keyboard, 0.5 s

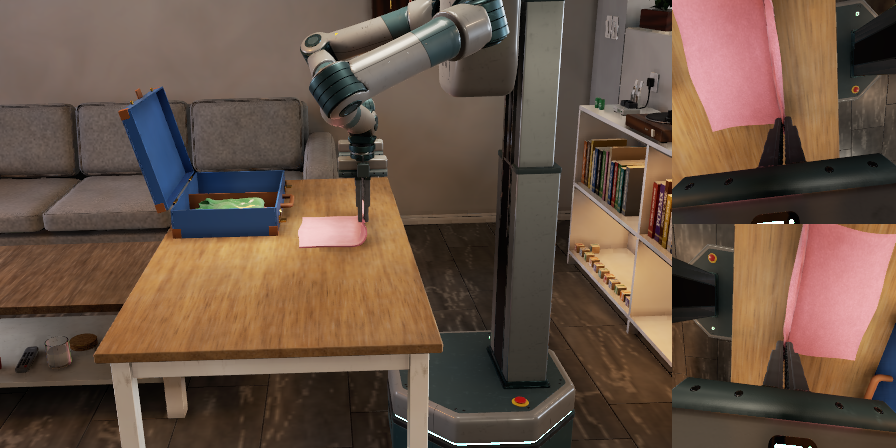R 60 621 2122, 0 100 -1, -100 0 -1, 4. L 59 621 1915, 0 100 0, 100 0 2, 5. Base. Camera 701, -1 32 95, 100 2 0

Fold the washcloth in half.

R> a43 r20 w1 l5 x4 L> a42 r18 w1 l5 x1
